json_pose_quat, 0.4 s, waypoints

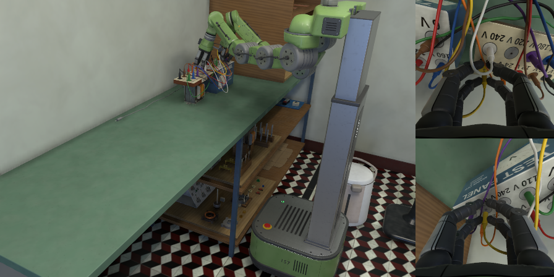R 643 -317 168, 23 -21 -95, 49 87 -7, 3, tips 18 -9 146, 18 10 147, -18 10 147, -18 -11 147. L 692 -103 173, 29 8 -95, -18 98 2, 3, tips 18 10 147, 18 -9 146, -18 -11 147, -18 10 147. Base. Camera -301 1700 742, 41 -80 -44, -88 -47 3
{"right": {"position": [0.643, -0.317, 0.168], "rotation": [0.141, 0.246, 0.956, -0.074], "gripper": 0.003, "thumb": [0.018, -0.009, 0.146], "index": [0.018, 0.010, 0.147], "middle": [-0.018, 0.010, 0.147], "ring": [-0.018, -0.011, 0.147]}, "left": {"position": [0.692, -0.103, 0.173], "rotation": [0.151, -0.089, 0.984, 0.026], "gripper": 0.003, "thumb": [0.018, 0.010, 0.147], "index": [0.018, -0.009, 0.146], "middle": [-0.018, -0.011, 0.147], "ring": [-0.018, 0.010, 0.147]}, "base": [0.000, 0.000, 0.000]}

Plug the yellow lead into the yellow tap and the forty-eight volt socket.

{"right": {"position": [0.643, -0.317, 0.166], "rotation": [0.141, 0.247, 0.956, -0.074], "middle": [-0.018, -0.024, 0.125], "ring": [-0.018, 0.023, 0.126]}, "left": {"position": [0.691, -0.103, 0.170], "thumb": [0.018, 0.009, 0.147], "middle": [-0.018, 0.021, 0.128], "ring": [-0.018, -0.023, 0.127]}}
